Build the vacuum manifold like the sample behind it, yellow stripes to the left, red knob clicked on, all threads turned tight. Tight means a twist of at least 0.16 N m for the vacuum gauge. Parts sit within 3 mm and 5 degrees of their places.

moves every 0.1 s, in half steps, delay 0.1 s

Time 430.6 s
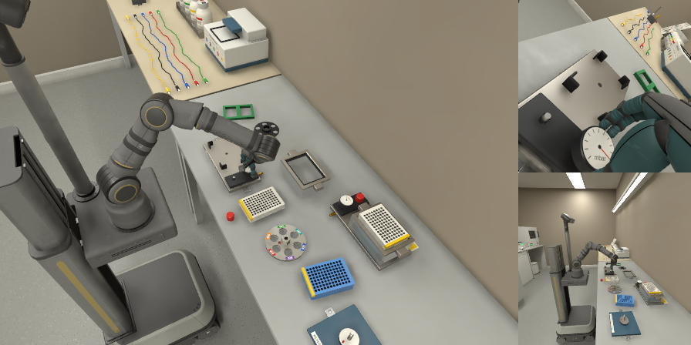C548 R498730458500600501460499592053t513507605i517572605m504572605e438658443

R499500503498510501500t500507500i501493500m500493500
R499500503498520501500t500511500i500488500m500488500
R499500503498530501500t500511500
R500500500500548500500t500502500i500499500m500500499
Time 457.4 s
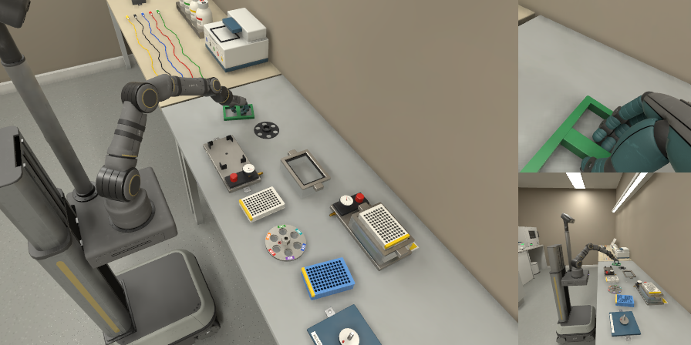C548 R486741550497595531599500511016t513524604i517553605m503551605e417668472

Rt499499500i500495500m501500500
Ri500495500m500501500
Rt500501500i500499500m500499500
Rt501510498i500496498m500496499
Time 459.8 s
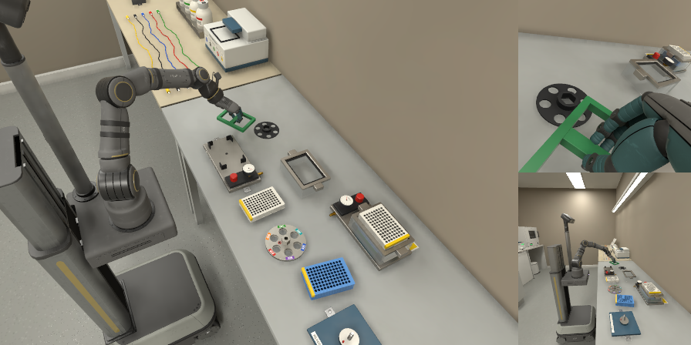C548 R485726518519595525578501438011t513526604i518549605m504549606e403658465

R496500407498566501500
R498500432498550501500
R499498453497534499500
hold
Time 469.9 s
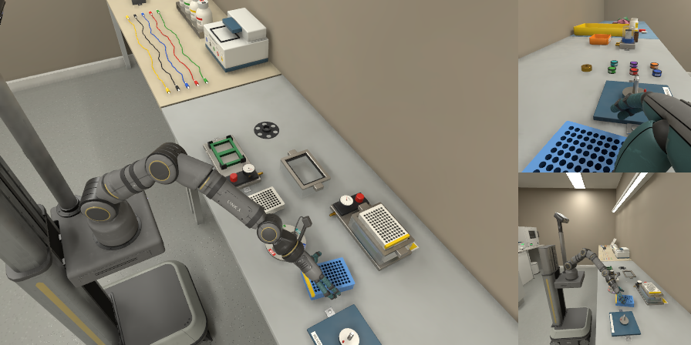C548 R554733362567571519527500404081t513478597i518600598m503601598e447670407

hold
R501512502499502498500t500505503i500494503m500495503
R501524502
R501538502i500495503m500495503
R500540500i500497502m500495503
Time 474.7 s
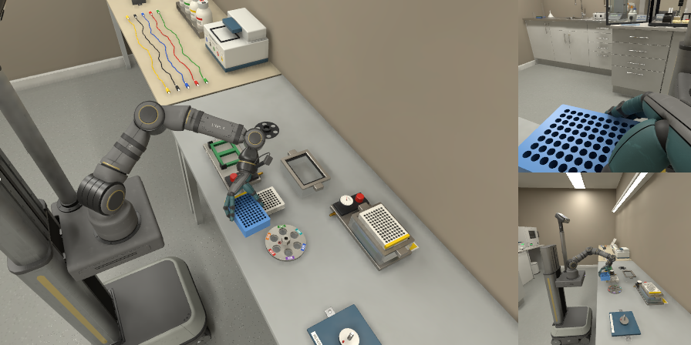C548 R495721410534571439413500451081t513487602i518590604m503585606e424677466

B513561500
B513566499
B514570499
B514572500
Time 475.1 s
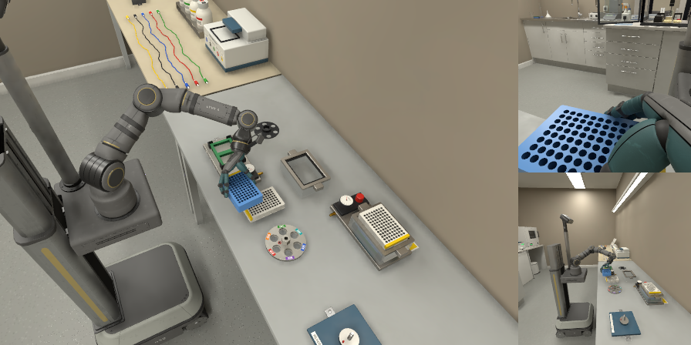C548 R489721434534571439413500451081t513489602i519589604m504583606e418677491

B515572500
B514569500
B513564499
B512558500
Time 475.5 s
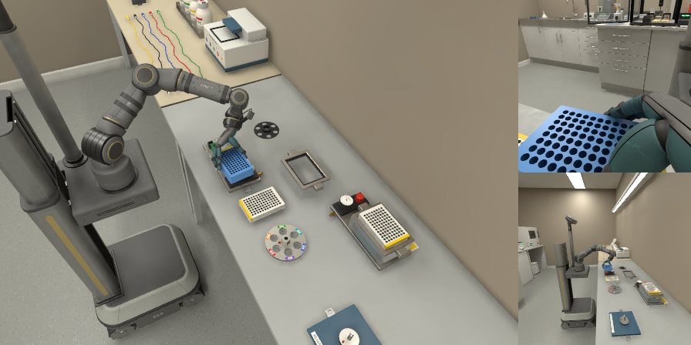C548 R482721462534571439413500451081t513489602i519588605m504583606e411677518

B510550500
B508540500
B506529500
B504517500
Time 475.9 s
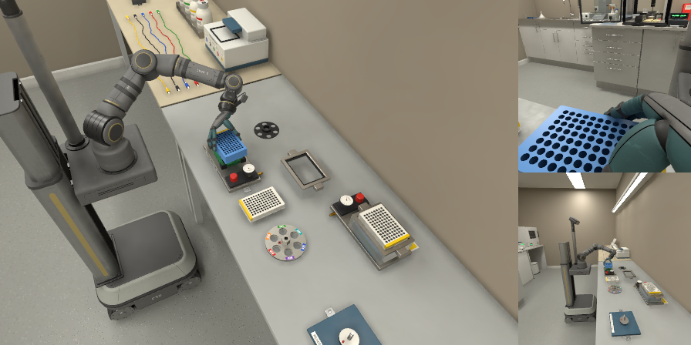C548 R477721481534571438413500451081t513489602i519588605m504583606e406677535

hold
hold
hold
Rt500508502i498487503m500493501
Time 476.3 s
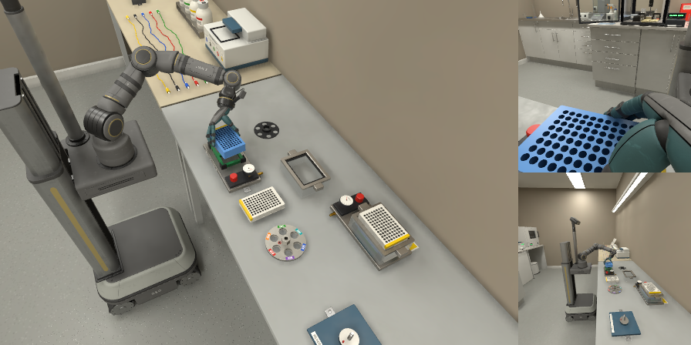C548 R477721483534571439413500451081t513489602i519588605m504583606e406677536

hold
hold
R498518507500506500500
R495536515498512501500e512532510
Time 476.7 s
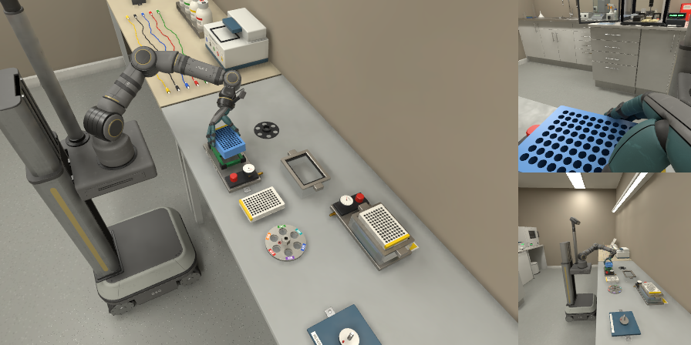C548 R477721483534571439413500451081t513487602i518588605m503582606e406677536

R494548517498514501500e515546516
R494544513e512540515
R498530507500506500500e507526508
hold
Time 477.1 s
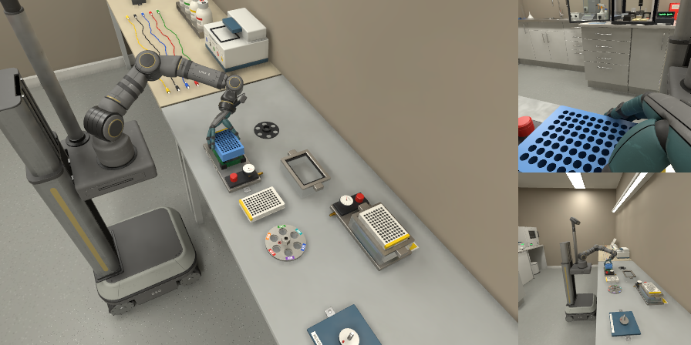C548 R476727486530570436410499457081t513487602i518588605m503582606e408683538

hold
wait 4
R500498496
hold
hold
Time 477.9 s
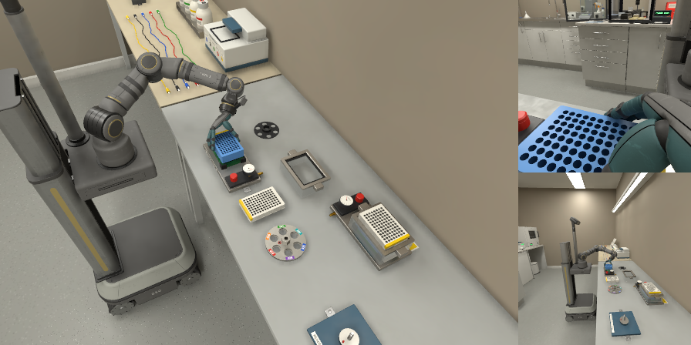C548 R475729486529571436409500458081t513487602i518588605m503582606e408684539

hold
R500500500
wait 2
R500500500
R499500503496500500500e497514510
R500502504493502498500e496522512
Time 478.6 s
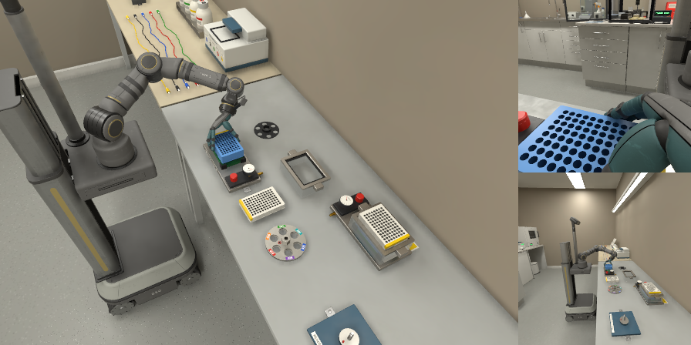C548 R475729486529570435409499458081t513487602i518588605m503582606e408684539

hold
R501504502e499520509
R500508500500500500500
R500510500
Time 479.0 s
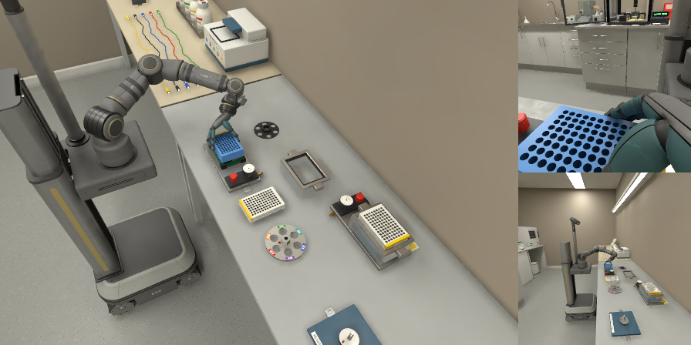C548 R475730486529568433409499459081t513487602i518588605m503582606e408688541

R498508501
R498506501503500501500
R498508501505500502500
R502510499508500503500
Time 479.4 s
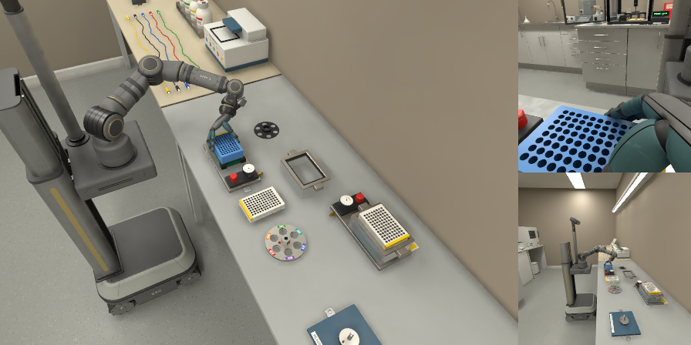C548 R475732487529569434409499459081t513487602i518587605m503582606e408688541

R501512497508500503500
R501510497506500504500
hold
hold
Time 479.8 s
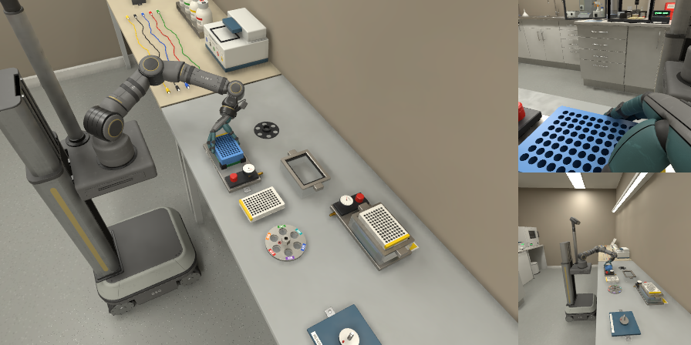C548 R475733486528572436409498458081t514487602i518587605m503582606e409688540

Rt497510502i499488503
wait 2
Rt498505501i499493502m500496500
R500500500t500501500i500499500m500499500
Rt500499499i500501500m500501500
Rt500498499i500501500m500502500
Rt500498499i499502499m500502500
Rt499497499i499503499m500503500
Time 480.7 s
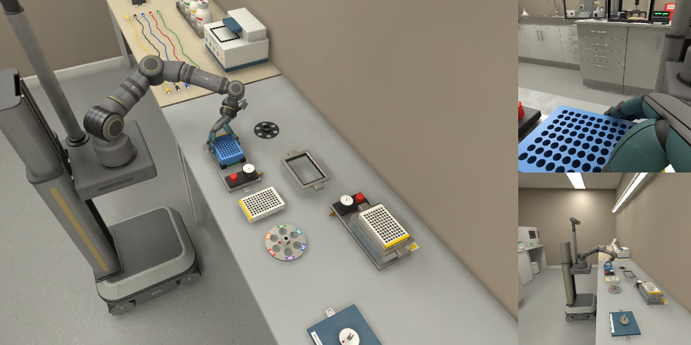C548 R475733486528572437409498458081t515485601i519589604m503583606e409688540

Rt503492495i499510493m500513495
Rt497488492i500511493m500516492
Rt498491494i500509494
Rt497497497m500508495
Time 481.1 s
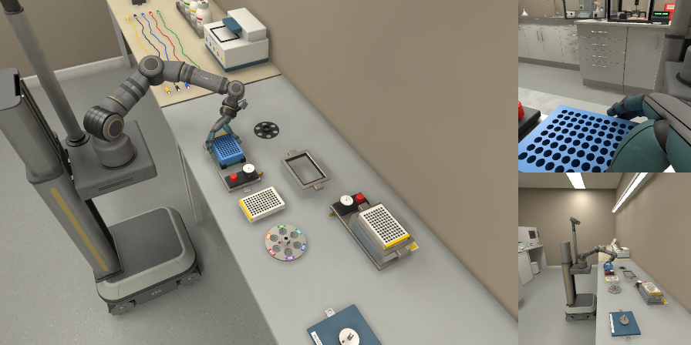C548 R475733487527572436409498459081t516478597i518596600m503594603e409688540

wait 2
Rt499501501
hold
R501496497t499498499i500494504m500494504
R501486497t500498498i500489507m500489507
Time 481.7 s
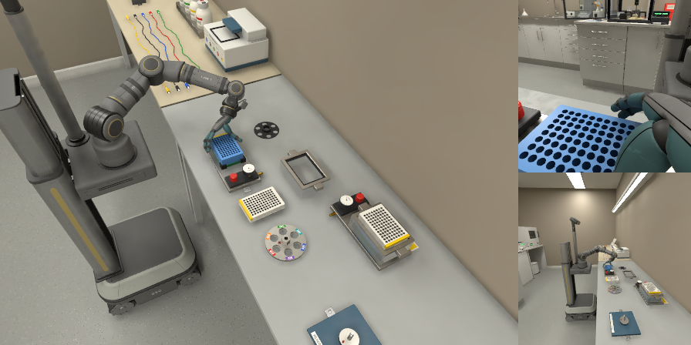C548 R475733487528572436409498459081t513474594i518601597m503602598e409688540

R501470497500498500500t500498498i500488507m500488507
R505448496501494502500i500486505m500487504
R510436492500484504500i500486503m500487502
R520434486501470508500m500489500
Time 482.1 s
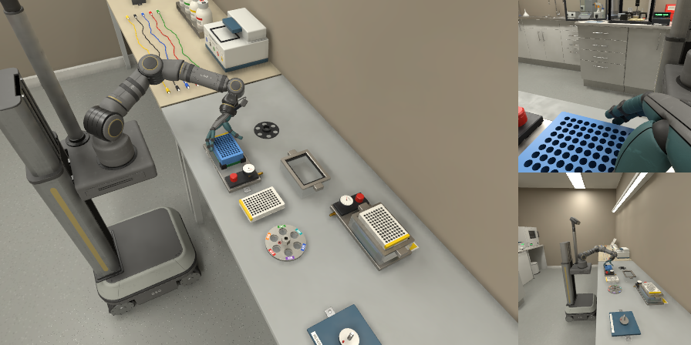C548 R475729486528572437409498458081t513472592i518589604m503590605e409686540

R531446480499454513500i500490500m500488500
R542464471496438517500m500493500
R552480467493428520500t500504503i500498500m500501500
R555492464488422520500t500501501i500499500m500498500
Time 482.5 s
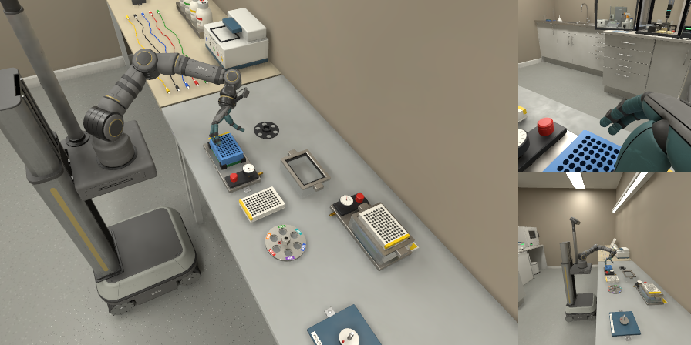C548 R481720483539574446425491435081t513472592i518575605m503575605e404679539

R557498465486418520500t500506505i500496500m500495500
R557500463483416517500t500509506i500496500m500495500
R559500464482416515500t500508505i500496500m500496500
R559500464482416514500
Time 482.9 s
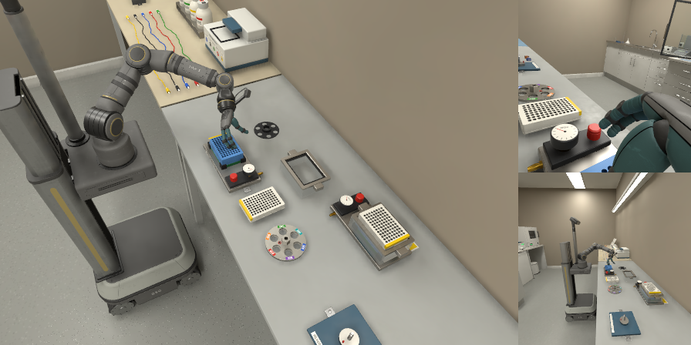C548 R491719478552576461464478409080t513479598i518572605m503572605e399675539

R560500462482416514500i500499500
R560500462481416512500t500499500i500498500m500498500
R560500462479416512500t500507503i500494500m500496500
R560500462479416512500t500513505i500501500m500499500
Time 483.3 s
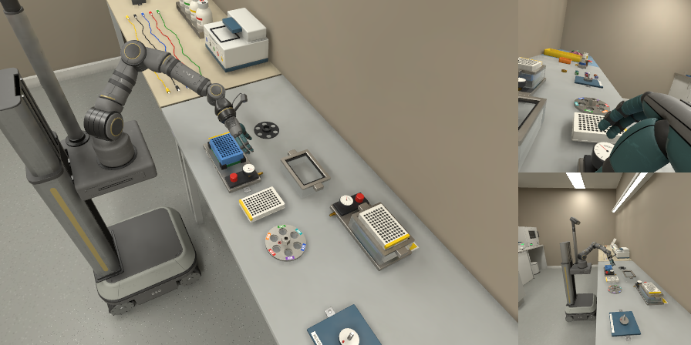C548 R501719472560577480511467406076t513482599i518570605m503570605e400670535

R560500462477416513500t500518504i500502500m500501500
R560500462476418511500t500511502e557472425
R563500463476418509500e564480415
R563498463474416510500t500505500e570494409
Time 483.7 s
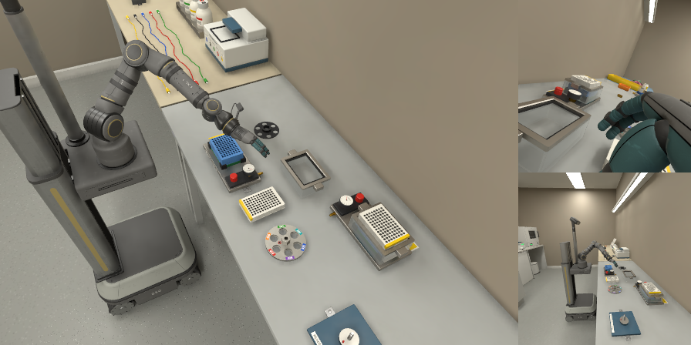C548 R510719467560580496550459423060t513498604i518570606m503570605e406666527

R563498463471416509500t500506500
R563498463468416506500
R563500463468418501500t500506500
R563500463468418500500i500497500m500499500
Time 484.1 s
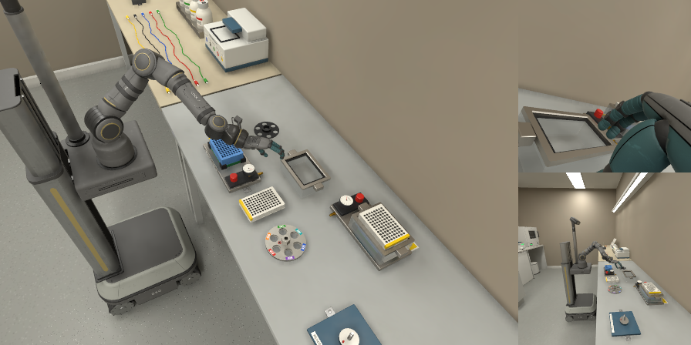C548 R522719462553584511582452469054t513504604i518571605m503571605e421669509

R561502464470420494500t500511500i500493499m500496499
R557502465473424491500t500502500i500499500m500499500
R549512471479434489500i500503500m500501500
R538524477483446489500
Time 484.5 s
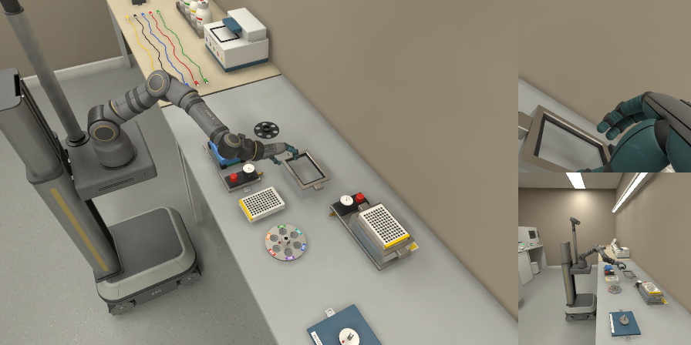C548 R532719456549585519584449516044t513511604i518567605m503569605e432680490

R524534484488462492500
R513534491
R505526496499490496500
hold
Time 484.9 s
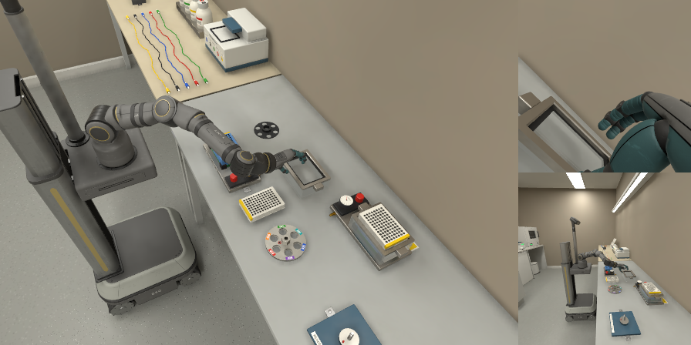C548 R535723454548585523577447536049t513509604i518571605m503570605e434689480

hold
hold
hold
hold
hold
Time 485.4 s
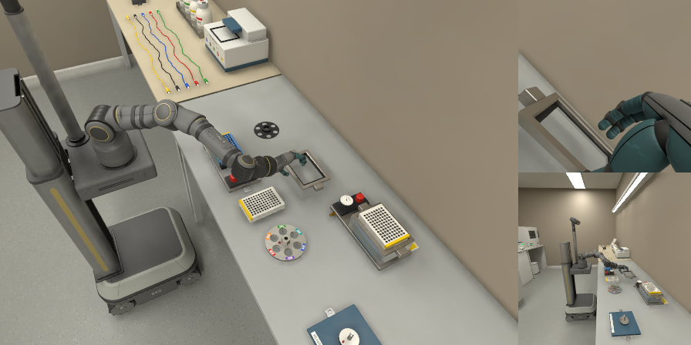C548 R536725454548584524576446537049t513509604i518571605m503570605e434690479

R501500502
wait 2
R501512502t500505500i500495500m500495500
R499526503498500501500
R499540503t500505500i500495500m500495500
R501544502t500504500i500495500m500495500
R501536502t500504500i500495500m500495500
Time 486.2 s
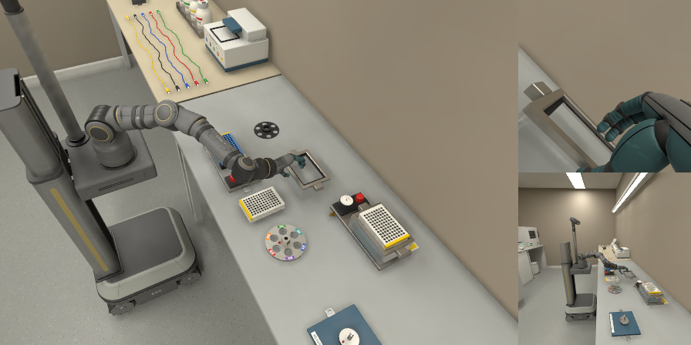C548 R536730454548585523576447538040t513513604i518566605m503566605e435692479

R500526500t500504500i500495500m500495500
R500514500t500504500i500495500m500495500
Rt500504500i500495500m500495500
Rt500504500i500495500m500495500
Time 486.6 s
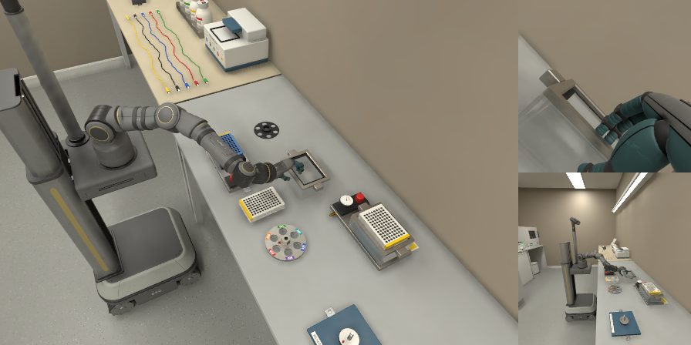C548 R536734454548585523576447538030t513517604i518560605m503559605e435693479

Rt499499500i500495500m500495500
Ri500495500m500495500
Ri500495500m500495500
Rt500499500i500495500m500495500
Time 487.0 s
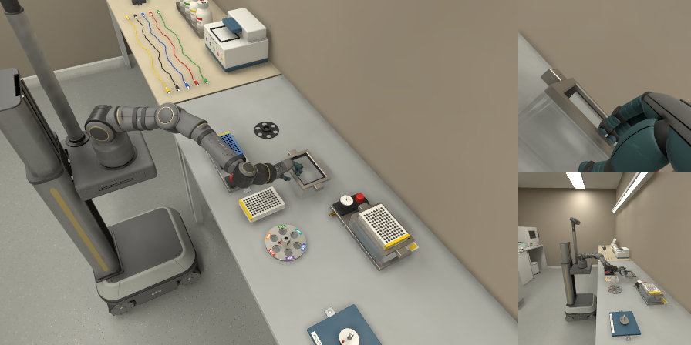C548 R536734454548585523576447538024t513517605i518554605m503554605e435693479

Ri500494500m500495500
Ri500496500m500500499
Rt500506499i500497499m500499499
Rt501513498i499495498m500498499
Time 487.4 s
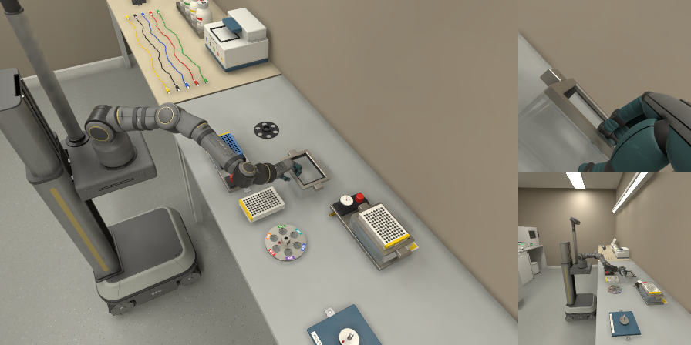C548 R536734454548585523576447538019t513518604i518550605m503551605e435693479

Rt501518496i499492496m500495498
R500494500t501516496
R500486500t501516496i500490496m500493498
R496470501
R489450504
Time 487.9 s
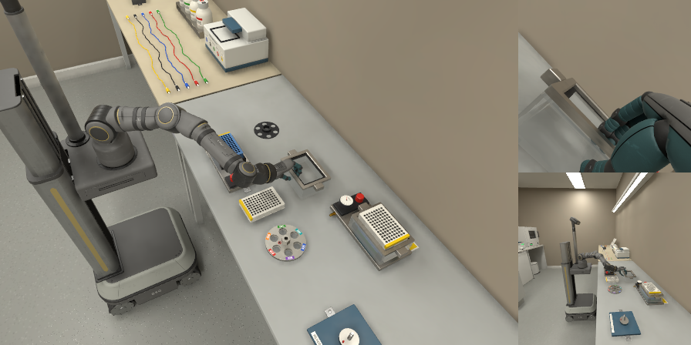C548 R536733454547585523576447538017t512520604i518549605m503550606e435693479

R473430513500500500500m501494497e490450536
R450414519e481428557
R422412530e467410577
R395422540
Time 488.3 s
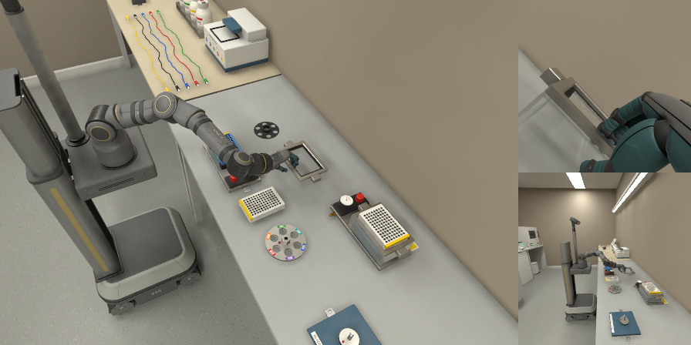C548 R529721456547585523576448538017t512520604i518549605m504550605e433682487

R375444548
R364466552
R358484555
R359496556e410420560
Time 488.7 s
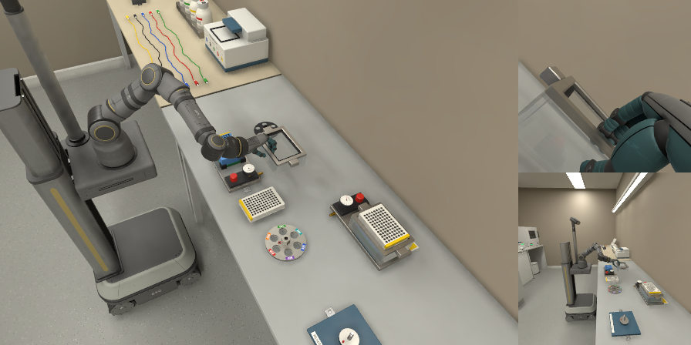C548 R508713465548585522576447537017t512520604i518549605m504550605e421666501

R357500557e402428551
R359500556e392434542
R362500553e386440533
R369500550e393456535
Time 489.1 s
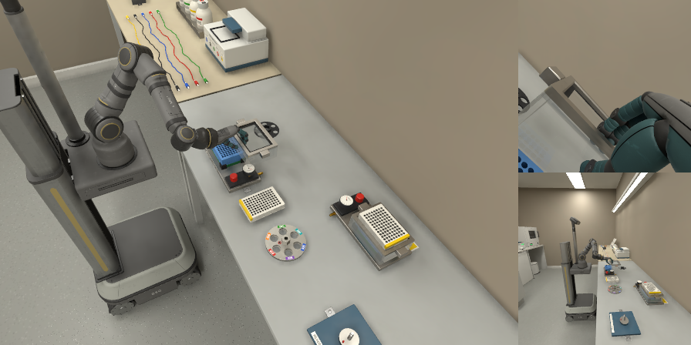C548 R485713474548585522576447537017t512520604i518549605m504550605e403654509

R388506543503498501500
R411512536
R439520526
R465522514t503516496i499491497m500493496
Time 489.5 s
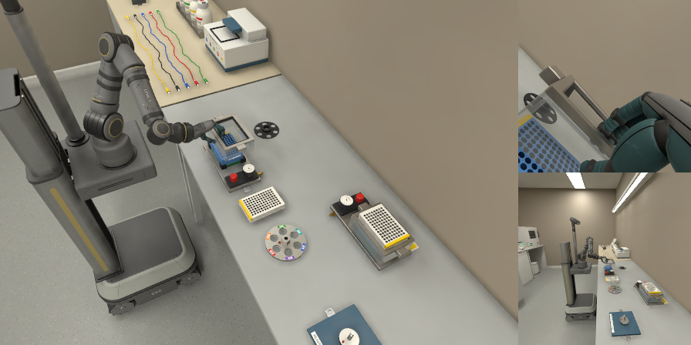C548 R468715480547585523576447537017t512520604i518549605m504550605e392651515

R483518506
hold
hold
hold
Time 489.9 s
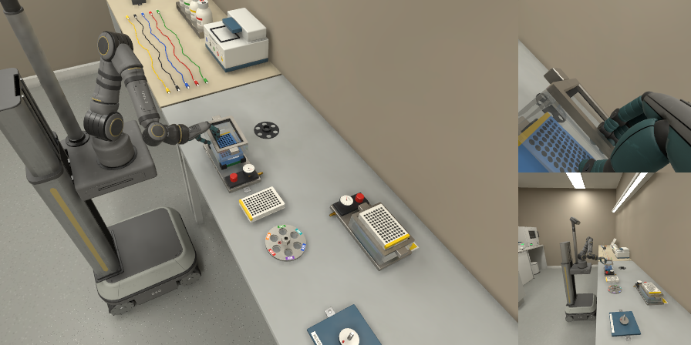C548 R466718481547585523576448538017t514520604i518549605m504549605e392651515

hold
hold
Rt500516496
R501498497
